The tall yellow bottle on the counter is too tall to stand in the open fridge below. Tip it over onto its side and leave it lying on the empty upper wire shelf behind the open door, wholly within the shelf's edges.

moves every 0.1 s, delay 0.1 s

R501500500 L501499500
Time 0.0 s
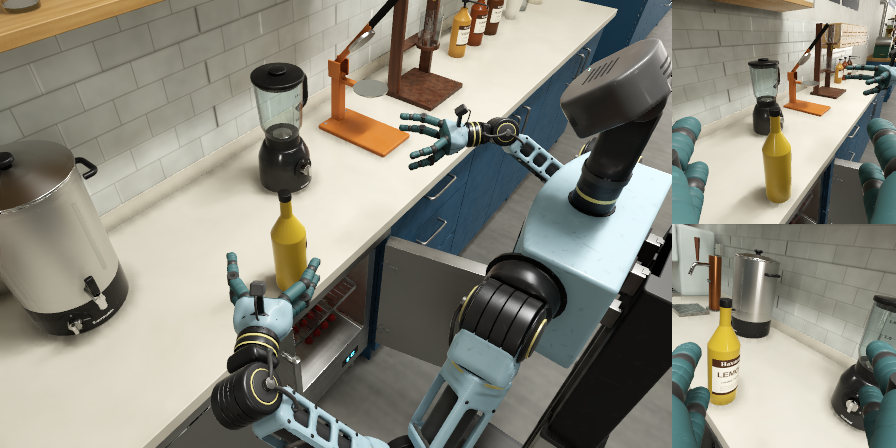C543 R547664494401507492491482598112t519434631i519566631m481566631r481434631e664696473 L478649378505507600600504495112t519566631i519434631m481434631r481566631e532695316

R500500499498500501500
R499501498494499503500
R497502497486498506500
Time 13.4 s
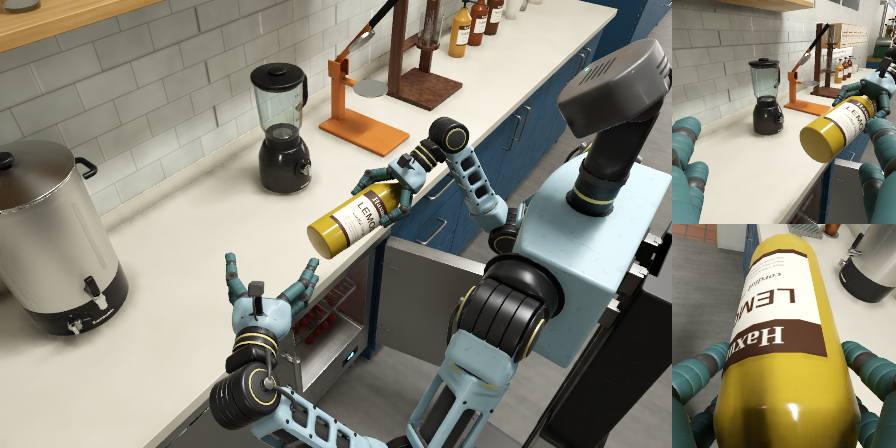C543 R523675447429559461437471572072t519458631i519546631m481544631r481459631e608703456 L477649378505507600600503495112t519566631i519434631m481434631r481566631e532695316

hold
hold
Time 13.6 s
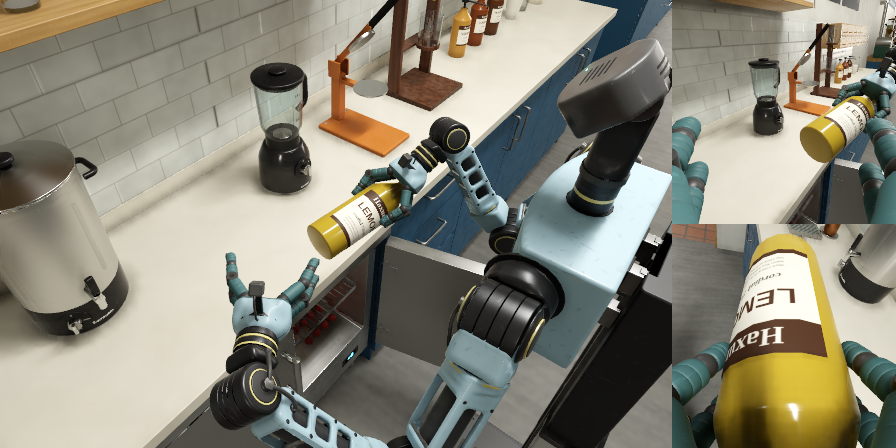C543 R523675447428558461437470572072t519458631i519546631m481544631r481459631e608703456 L477649378505507600600503495112t519566631i519434631m481434631r481566631e532695316

R502497500498500502500
R503499500 L503501500
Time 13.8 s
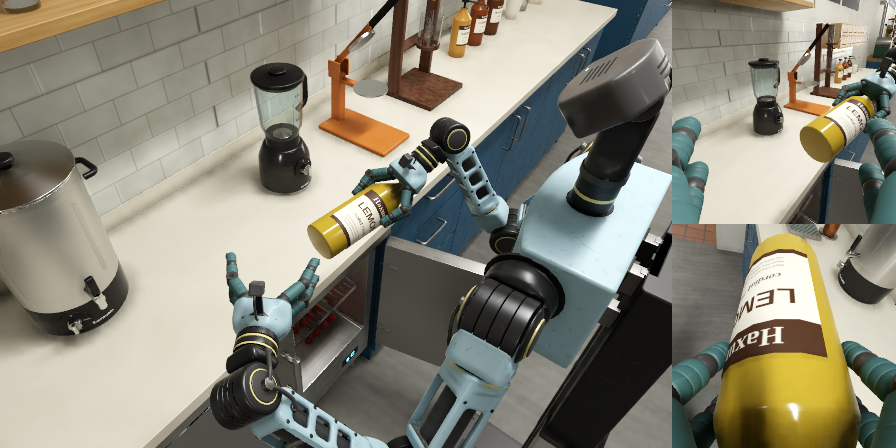C543 R523675447428558461437470572072t519458631i519546631m481544631r481459631e608704456 L477649378505507600600503495112t519566631i519434631m481434631r481566631e532695316

R503502500e498505501 L503505500e499506500
R503507500e498510501 L503510500e499511500
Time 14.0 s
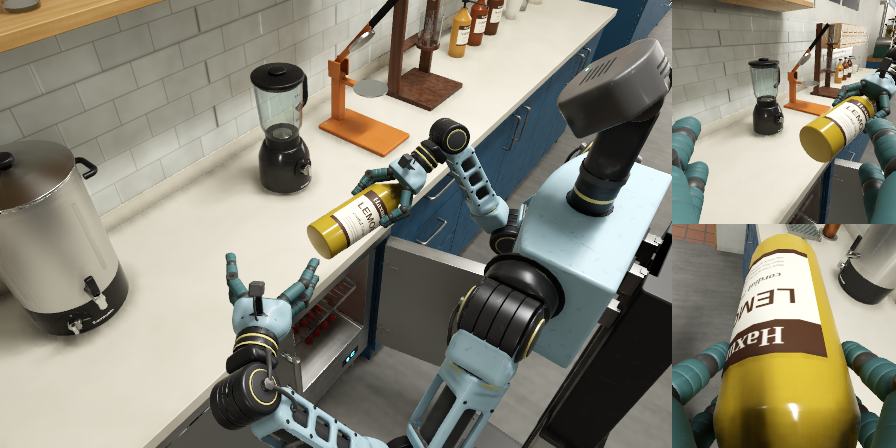C543 R523675447428557461437471572072t519458631i519546631m481544631r481459631e609704456 L477649378505507600600503495112t519566631i519434631m481434631r481566631e532695316

R503513500e497516501 L502515499e498517500
R503518500e497520500 L502519499e498521500
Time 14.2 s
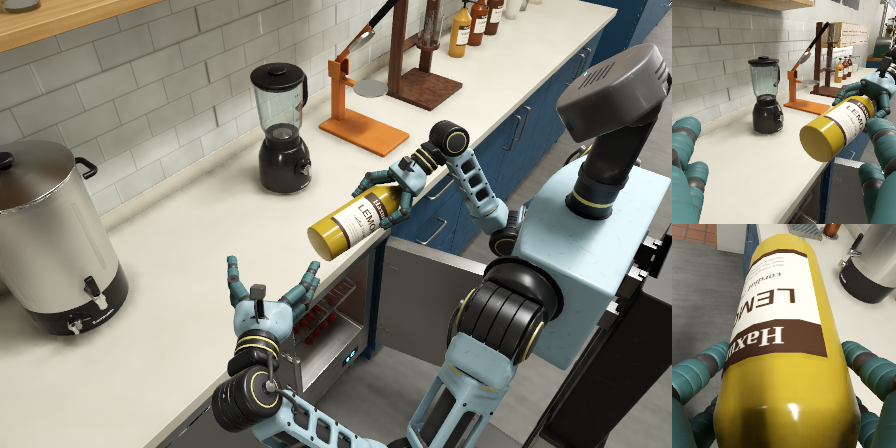C543 R523677447428557461437471572072t519458631i519546631m481544631r481459631e609705456 L478651378505507600600503495112t519566631i519434631m481434631r481566631e532697316

R503522500e498525500 L502524499e499525500
R503526500e500528499 L503529500e501528500
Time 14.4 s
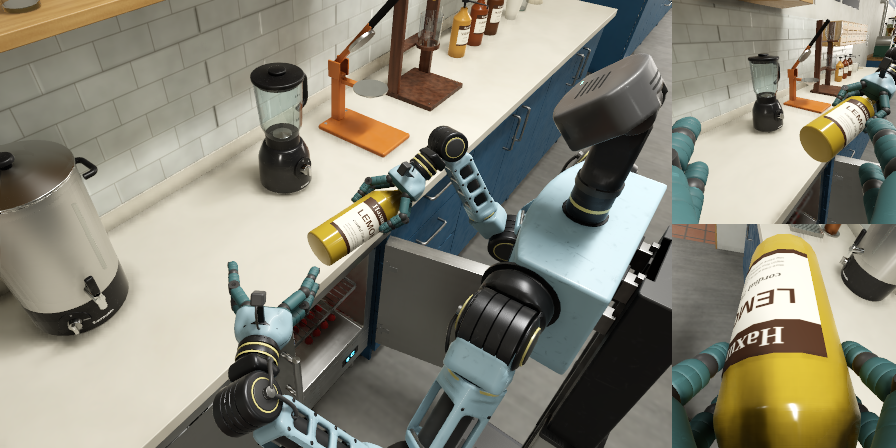C543 R523681447428558461437471572072t519458631i519546631m481544631r481459631e609709456 L477655378505507600600503495112t519566631i519434631m481434631r481566631e532700316

R503530500e503529498 L503533500e503530501
R503530500e503529498 L503532500e503530502
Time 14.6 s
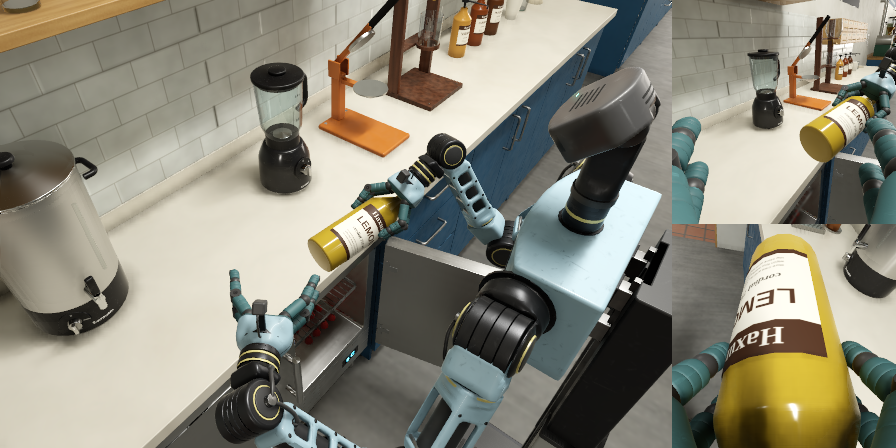C543 R523685447428558461437471572072t519458631i519546631m481544631r481459631e609713456 L477659378505507600600503495112t519566631i519434631m481434631r481566631e532705316

R503528500e501528499 L503529500e501528501
R503525500e499527500 L502527500e499527500
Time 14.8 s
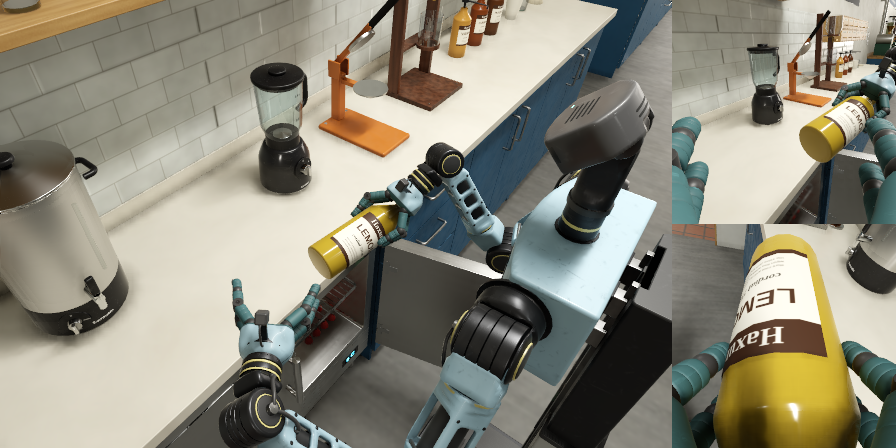C543 R523692447428557461437471572072t519458631i519546631m481544631r481459631e609719456 L478666378505507600600503495112t519566631i519434631m481434631r481566631e533710316

R503524500e498527500 L502526500e499527500
R503524500e498527500 L502526500e499527500
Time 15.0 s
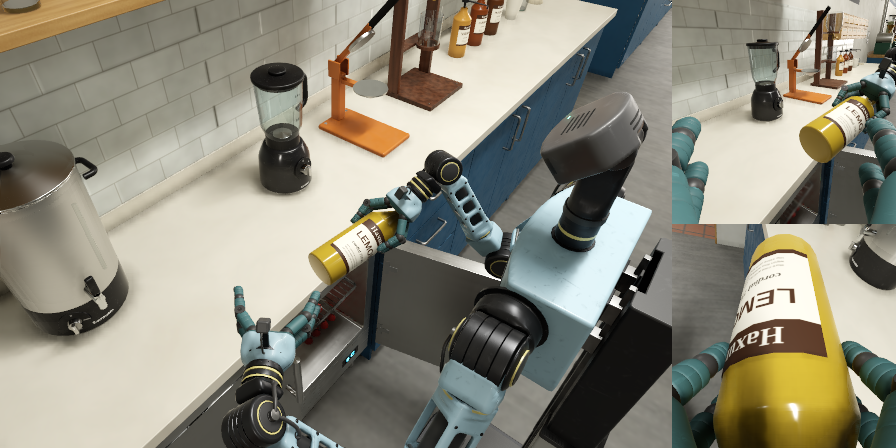C543 R523697447428557461437471572072t519458631i519546631m481544631r481459631e610723456 L477671378505507600600503495112t519566631i519434631m481434631r481566631e533715316

R503525500i501453488m501454489r501545486e498527499 L502527500e499528500
R503525500e498528499 L503527500e500528500
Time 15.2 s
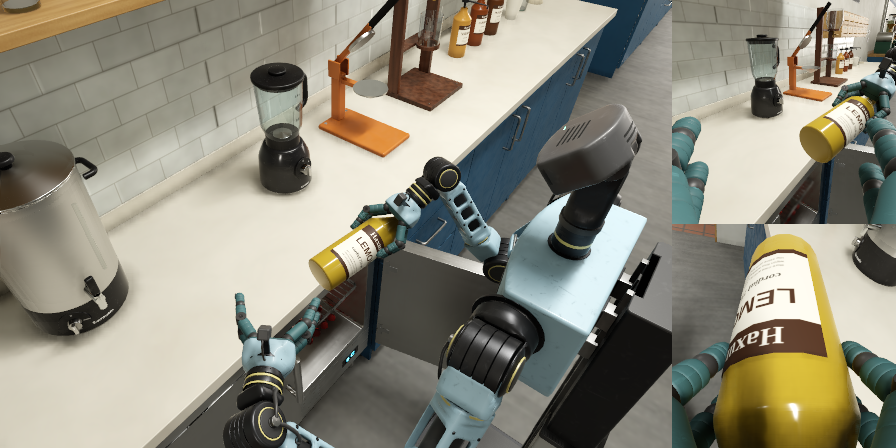C543 R523702447428558461437471572072t519458631i519546631m481544631r481459631e610728456 L477675378505507600600503495112t519566631i519434631m481434631r481566631e533720316

R503525500e499528499 L503528499e500528501
R503524500e498527500 L503526499e499527501
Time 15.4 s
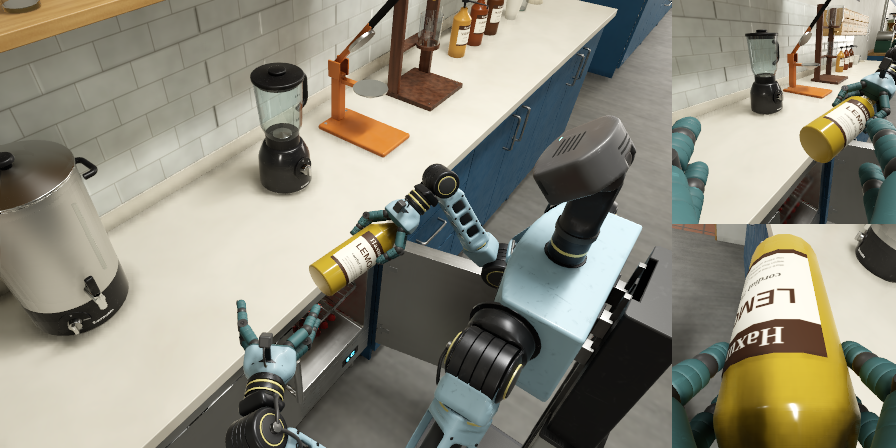C543 R523707447428558461437471572072t519458631i519546631m481544631r481459631e610733456 L477680378505507600600503495112t519566631i519434631m481434631r481566631e533724316

R503524500e499527500 L502527500e499527501
R503525500e499527500 L502527500e500527500
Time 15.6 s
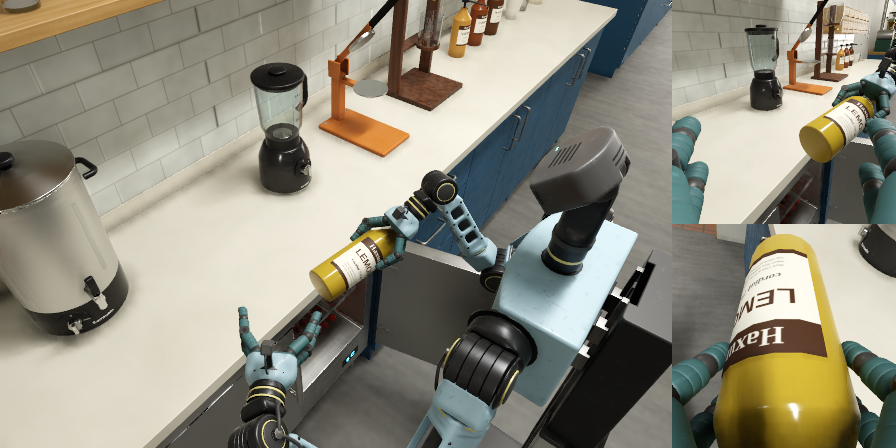C543 R523711447428557461437471572072t519458631i519546631m481544631r481459631e610738456 L478685378505507600600503495112t519566631i519434631m481434631r481566631e533729316

R503524500e498527500 L502526500e499527500
R503524500e498527500 L502526500e499527500
